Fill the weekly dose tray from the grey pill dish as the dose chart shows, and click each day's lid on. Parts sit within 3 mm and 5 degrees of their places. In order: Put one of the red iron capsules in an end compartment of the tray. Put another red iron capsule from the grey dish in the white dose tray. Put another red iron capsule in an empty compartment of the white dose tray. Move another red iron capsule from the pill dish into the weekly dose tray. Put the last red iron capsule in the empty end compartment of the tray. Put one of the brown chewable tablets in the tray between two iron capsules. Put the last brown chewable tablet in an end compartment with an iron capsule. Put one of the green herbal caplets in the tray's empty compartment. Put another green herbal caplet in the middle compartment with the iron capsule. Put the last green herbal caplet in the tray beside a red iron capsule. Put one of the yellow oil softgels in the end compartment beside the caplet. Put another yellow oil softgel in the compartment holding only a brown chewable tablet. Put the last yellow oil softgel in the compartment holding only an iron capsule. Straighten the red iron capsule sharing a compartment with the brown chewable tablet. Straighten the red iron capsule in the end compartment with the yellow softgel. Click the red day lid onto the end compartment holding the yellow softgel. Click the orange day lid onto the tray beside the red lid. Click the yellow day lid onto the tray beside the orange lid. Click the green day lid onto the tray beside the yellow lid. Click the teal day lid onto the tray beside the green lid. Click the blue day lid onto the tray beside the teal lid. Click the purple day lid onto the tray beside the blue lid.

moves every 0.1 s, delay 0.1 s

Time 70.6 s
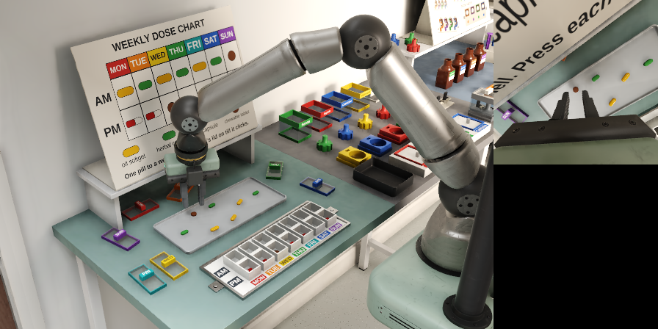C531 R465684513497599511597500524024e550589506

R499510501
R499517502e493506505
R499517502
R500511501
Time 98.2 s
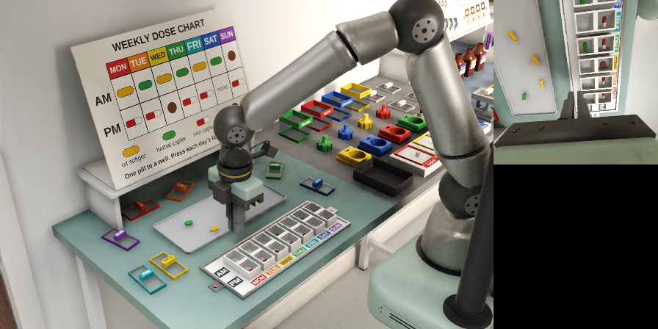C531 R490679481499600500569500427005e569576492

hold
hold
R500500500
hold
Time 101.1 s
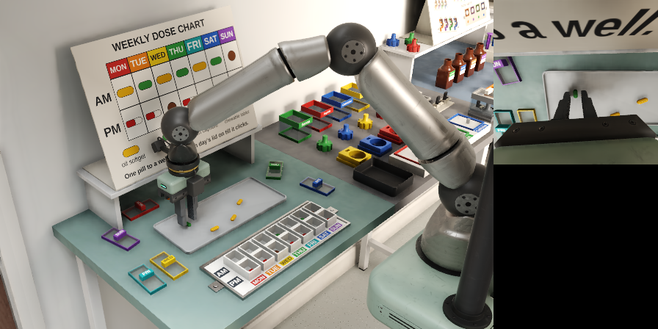C531 R462690504500600500567500574020e544595511

R500503500
R500501500
R500501500500500500487
hold
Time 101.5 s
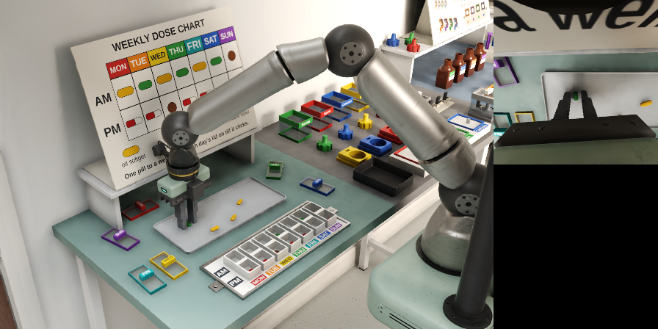C531 R462692504500600500567500574020e544595511

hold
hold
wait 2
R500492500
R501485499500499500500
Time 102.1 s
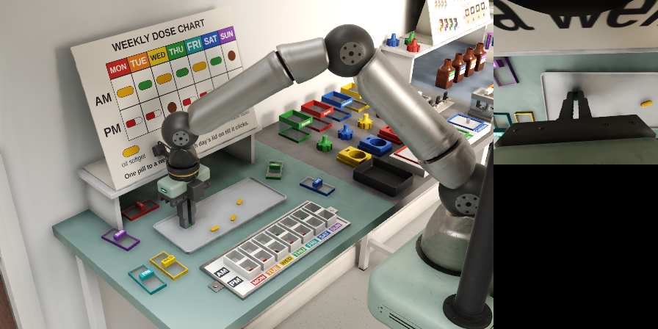C531 R462692504500600500567500574008e544594511

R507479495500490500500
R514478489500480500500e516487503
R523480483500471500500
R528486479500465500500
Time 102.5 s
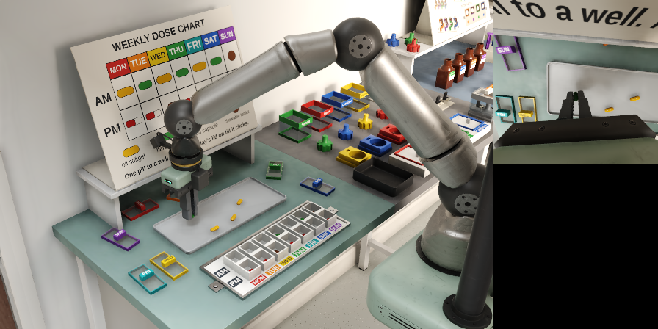C531 R466683501500600500551500586009e551589511

R529490478500463500500
R528493479500463499500
R527495479500463499500
R528497478499462500500
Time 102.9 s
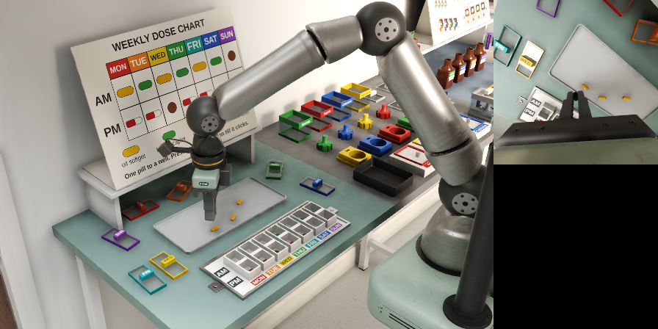C531 R479679491500600500497500600008e560582510

R529499478499462500500
R530502478500464499500
R527508479500469499500
R522513483500475500500
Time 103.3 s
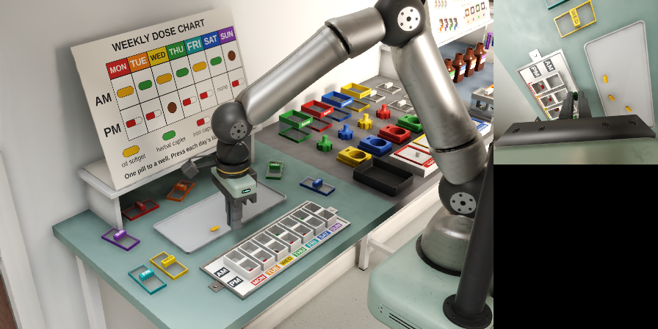C531 R491679482500600500444500583008e567578509

R513515491500486500500
R505513497
R500508500
hold
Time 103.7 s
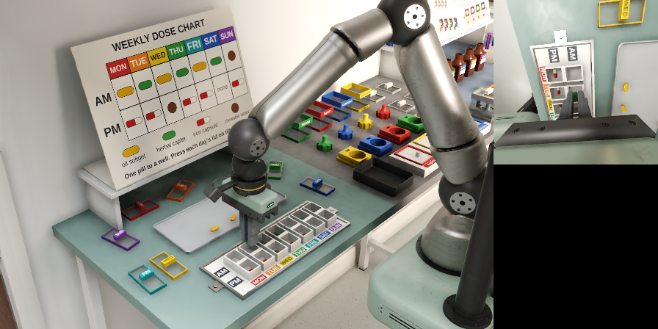C531 R496684478500600500430500572008e567579509

hold
R499502500
R499504499
R500507499
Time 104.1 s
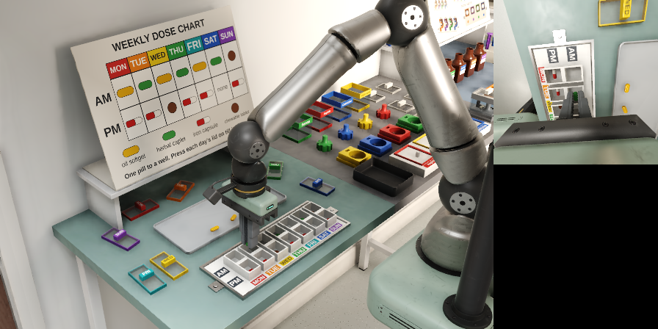C531 R496685478500600500431500572008e566579509

R500509499
R500509500
R500508500
hold
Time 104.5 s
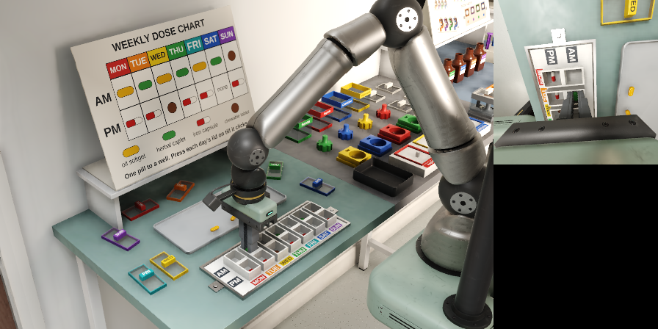C531 R496689478501600500431500572008e564580510

hold
R500500501
hold
hold
hold
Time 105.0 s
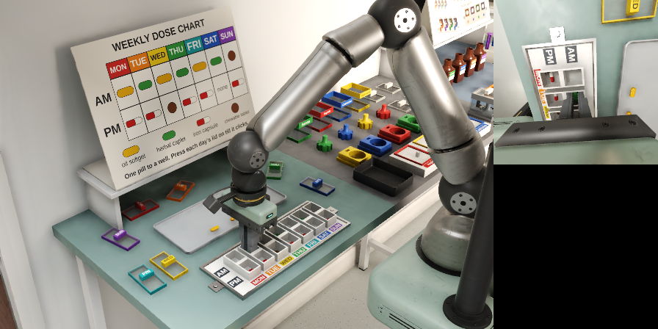C531 R496690478500600500431500572008e563580510

R500500500500500500504
hold
hold
hold
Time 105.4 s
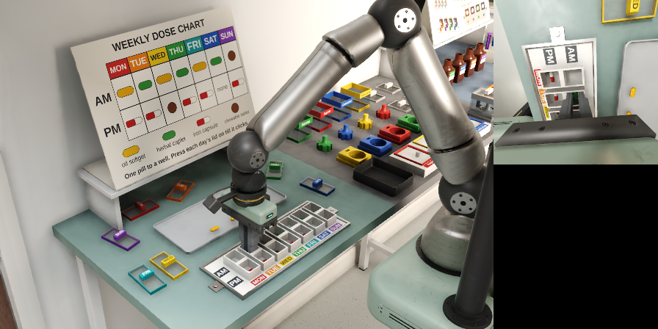C531 R496690478500600500431500572010e563580510

hold
hold
R500500500500500500497
hold
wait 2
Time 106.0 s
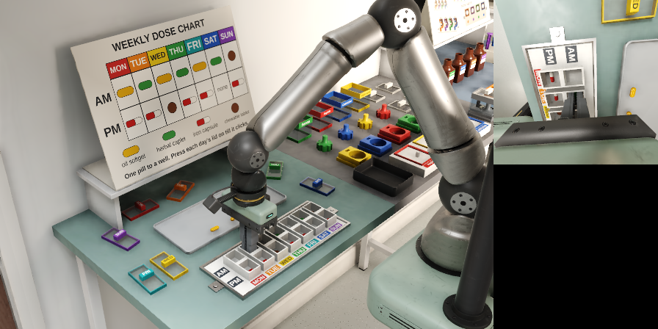C531 R496690478500600500431500572004e563580510

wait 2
R500487500
R498474501
R491472510500501500500e509496504
R482478521500502500515e501502510
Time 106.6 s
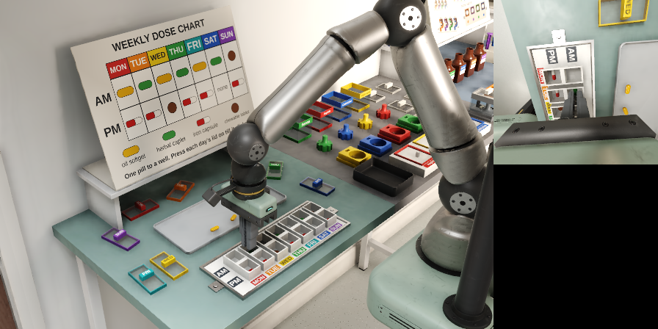C531 R495683478500600500431500572004e567579510

R470487534500503500500
R464494541500504500500
R466505538500504500500
R475512529500503500500
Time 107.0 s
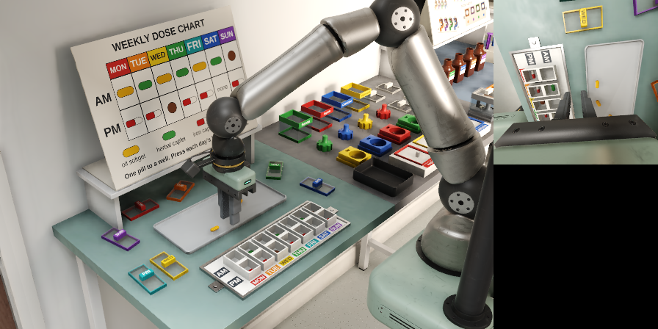C531 R482678494500600500435500576019e561584517

R487515515
R496514505
R500508500
hold
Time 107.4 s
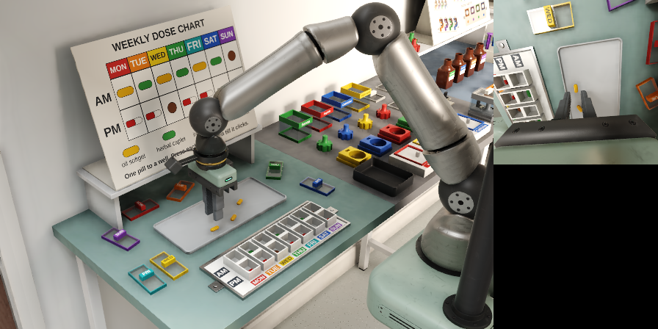C531 R477684500501600500436501577019e556587520

hold
hold
R500510499
R500518499500499501500
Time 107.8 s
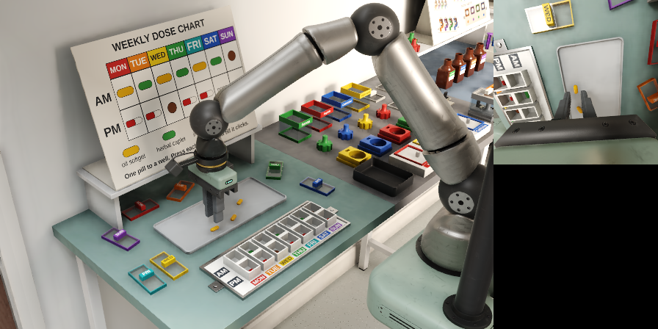C531 R477685499500600500436500577019e556588520

R500518499500498500500
R500511500
R499506501
R500503501
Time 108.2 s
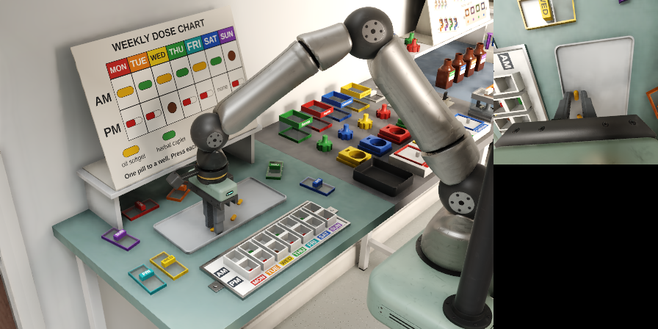C531 R477691499500600500435500576019e554590520

R500501500
hold
R500500500500500500489
hold
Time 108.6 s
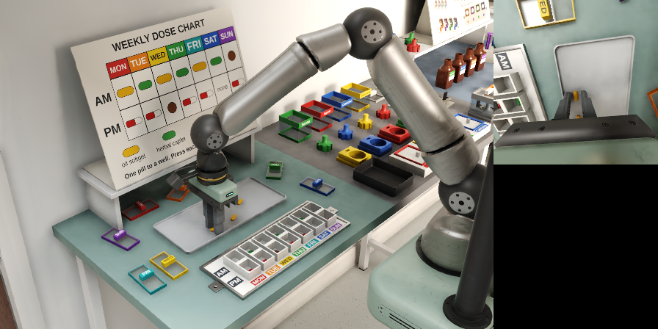C531 R477691499500600500435500576008e554590520

hold
R500500500500500500497
hold
hold
R500493500
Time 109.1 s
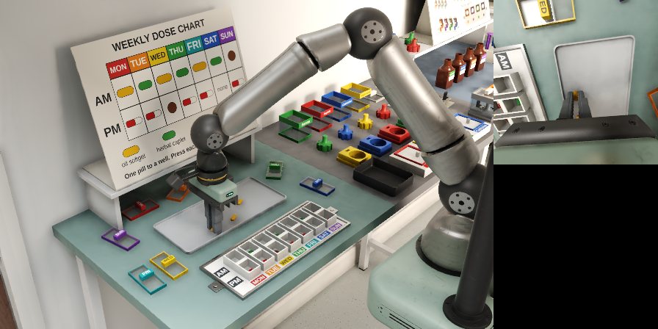C531 R477691499500600500435500576008e554590520

R500485499
R503479493
R506477485500499500500
R512479471500498500500
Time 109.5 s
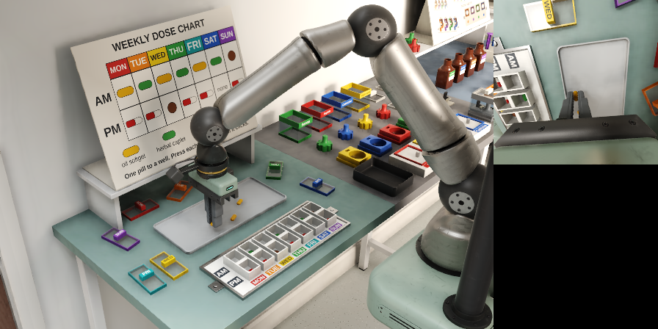C531 R477686498500600500435500576008e556588519

R516485461500498500500
R518491456500498500500
R518498456500497500500
R515506464
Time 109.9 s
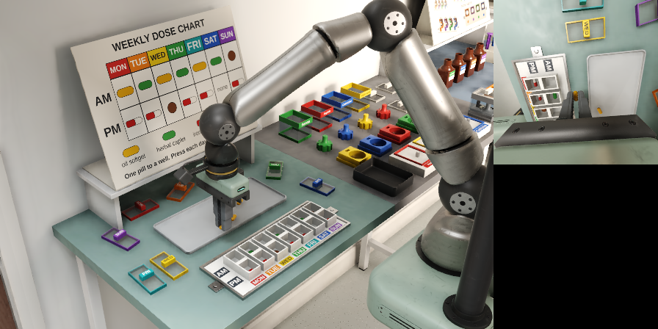C531 R485679480500600500432500573008e561582510

R511512474500499500500
R505514486500499500500
R502513496e492505503
R500508500
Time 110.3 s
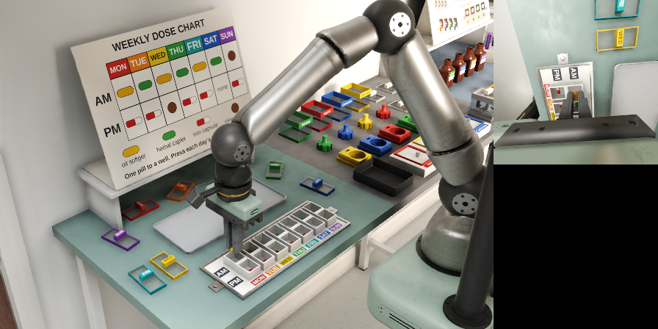C531 R488683471500600500431499572008e560582507

hold
hold
hold
hold
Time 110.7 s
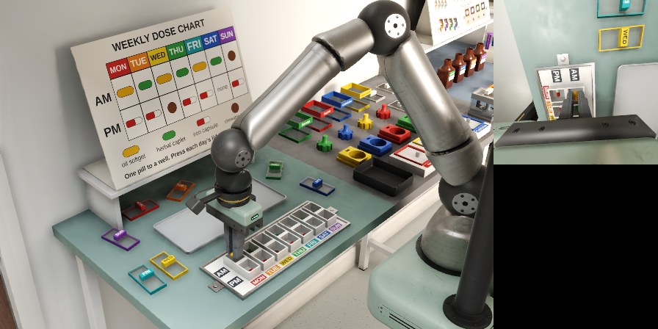C531 R488685471500600500431500572008e558583509

hold
R500501500
R500503501
R500507501
R500510500
R500510500
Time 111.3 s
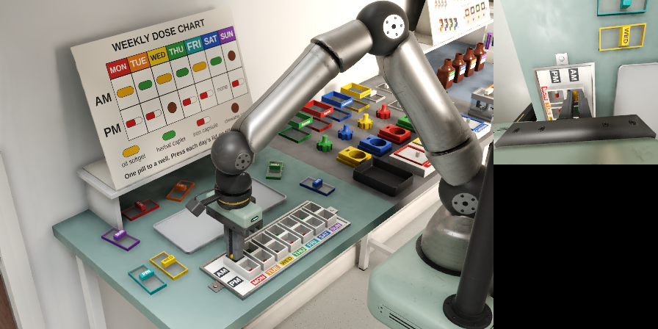C531 R488688471500600500431500572008e557584509

R500509500
R500505500
hold
hold
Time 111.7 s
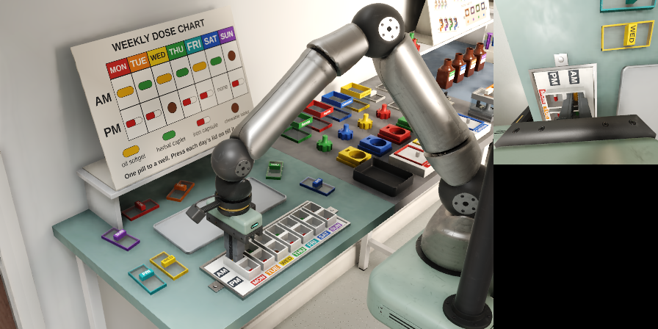C531 R488690471500600500431500572008e556585509

R500500500500500500504
hold
hold
hold
hold
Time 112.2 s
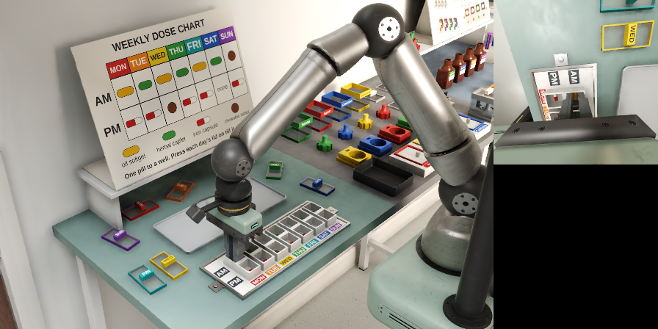C531 R488690471500600500431500572010e556585509

hold
R500500501500500500497
hold
hold
hold
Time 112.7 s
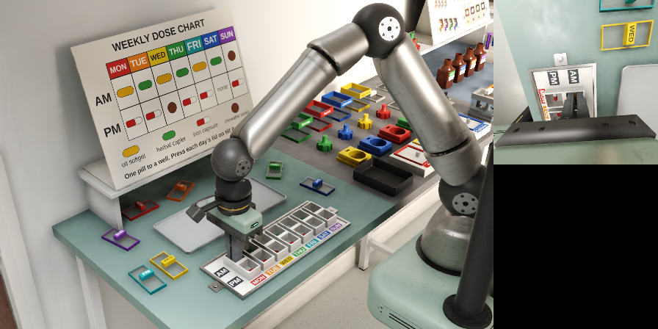C531 R488690471500600500431500572004e556585509

hold
hold
R500487500
R499474502
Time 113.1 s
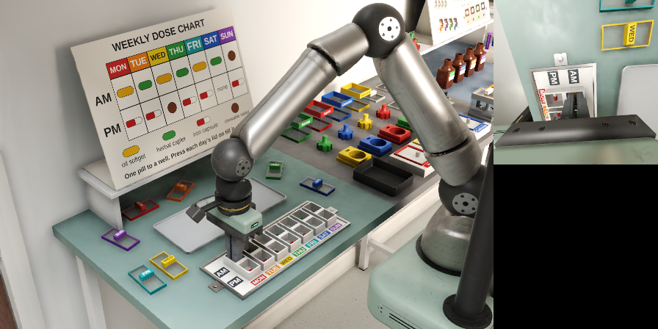C531 R488688471500600500431500572004e557584509

R499471511500497500500
R499477524500493500515
R499483541500488500500
R499489553500484500500
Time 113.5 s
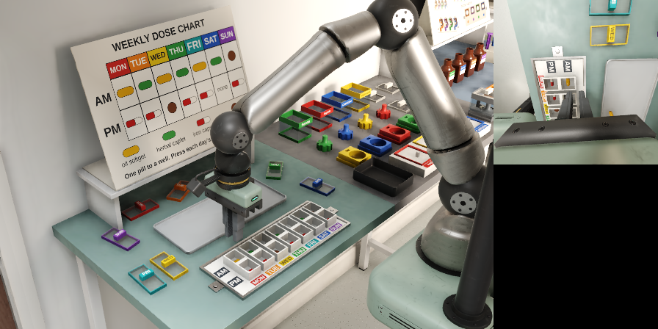C531 R488677481500600500423500564019e564580512

R498496559500483500500
R498502556500484500500
R499510547500487500500
R499516534500490500500
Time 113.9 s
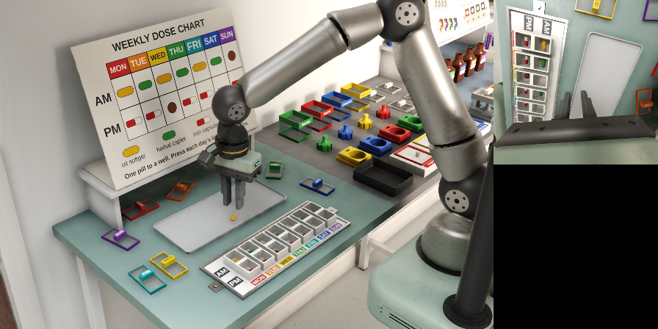C531 R488677503500600500412500547019e568581520

R499517518
R500514505
R500508499
hold
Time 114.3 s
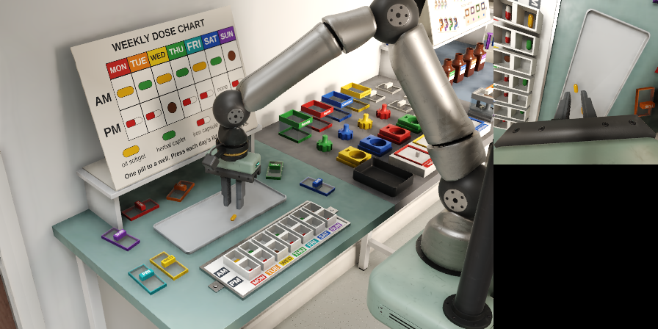C531 R487684510500600500409500541019e566583525

hold
hold
R499509500500498500500
R499518500
R499518500500499500500
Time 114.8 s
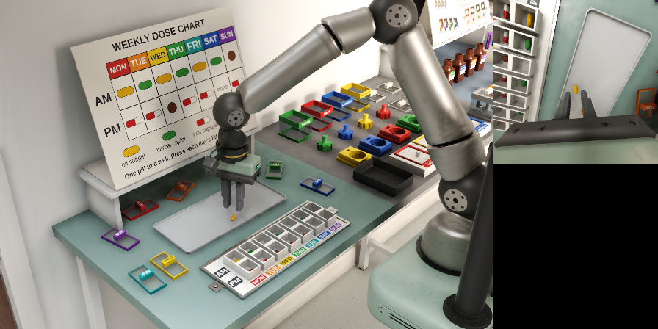C531 R487685510500600500408500540019e566584526

R500512500
R500506500
R500503500
hold
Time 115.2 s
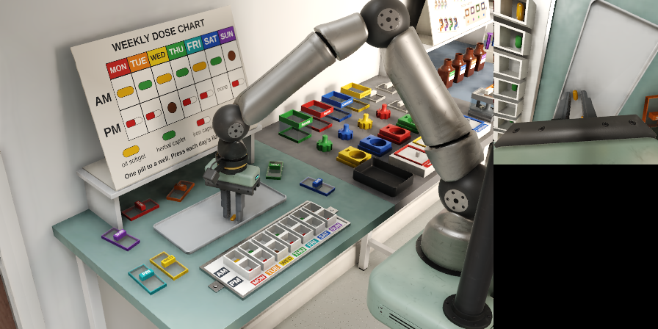C531 R487691510500600500408500539019e563586527

R500500500500500500488
hold
hold
hold
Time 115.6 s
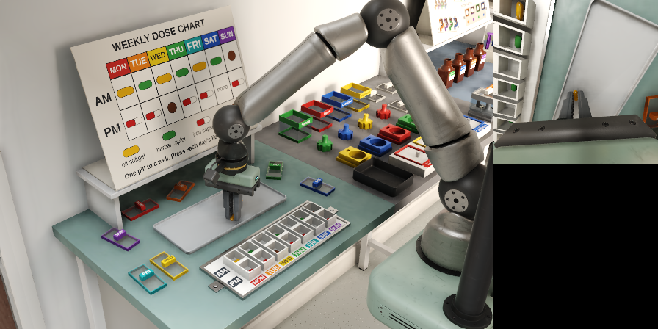C531 R487691510500600500408500539009e563586527

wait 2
R500493500
R501485499
R504480493500503500500
R508478487500507500500
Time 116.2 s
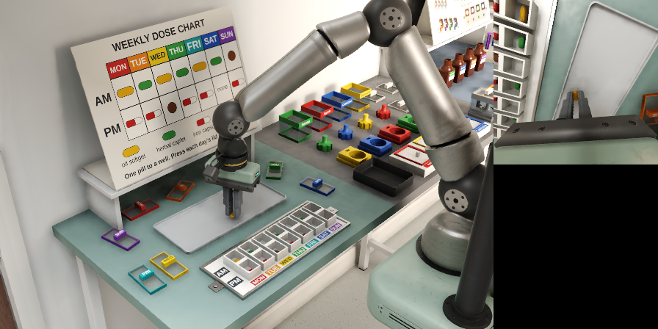C531 R487687509500600500408500540009e566584525

R516480476500513499500
R522485467500517499500e518484478
R524491461500518500500e517486477
R524497462500517500500
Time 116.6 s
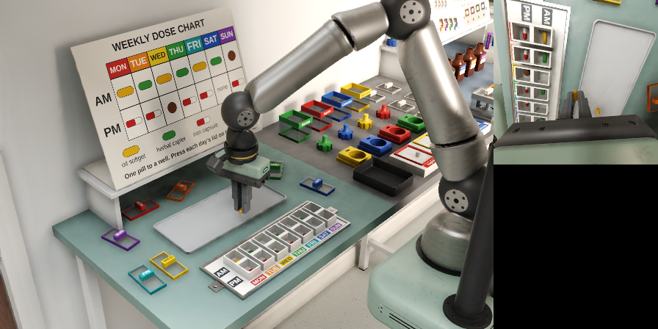C531 R495679497500600500418500558009e573577515

R520505469500514500500
R515512477500510500500
R508514488
R502513496
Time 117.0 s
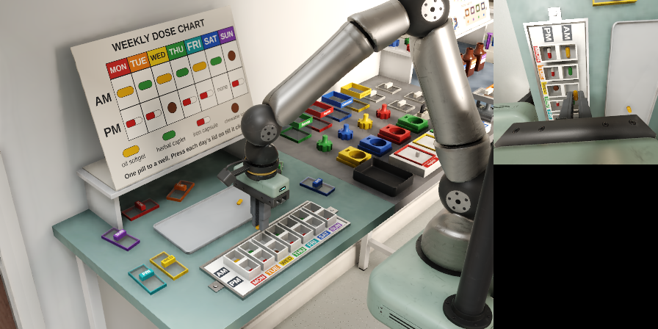C531 R503682485500600501430499572009e575575510

R500508500
hold
hold
R500500500
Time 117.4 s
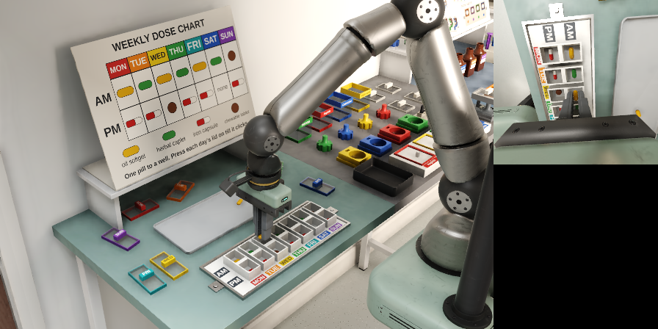C531 R503685485500600500430500572009e573576510

hold
R500501500
R500503500
R500506500
R500509500
R499510500
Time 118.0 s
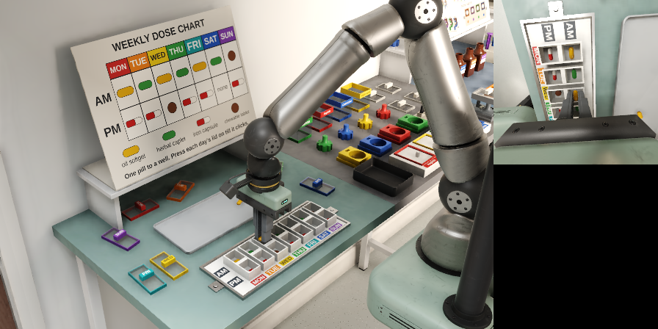C531 R503687485500600500430500572009e572576511

R499509501
R500506501
hold
hold
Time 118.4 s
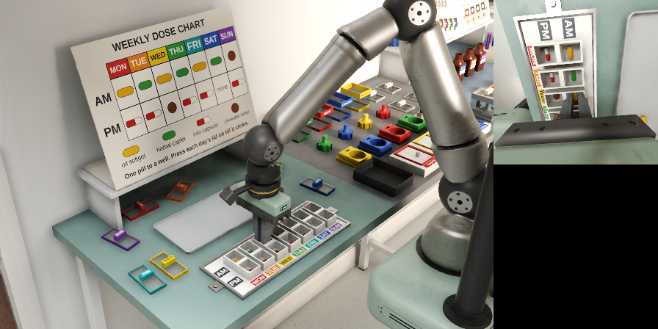C531 R503690485500600500430500572009e570577512

hold
R500500500500500500503
hold
hold
hold
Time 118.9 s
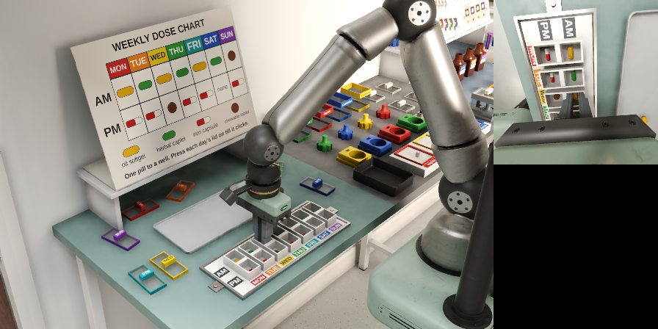C531 R503690485500600500430500572010e570577512

hold
hold
R500500500500500500497
hold
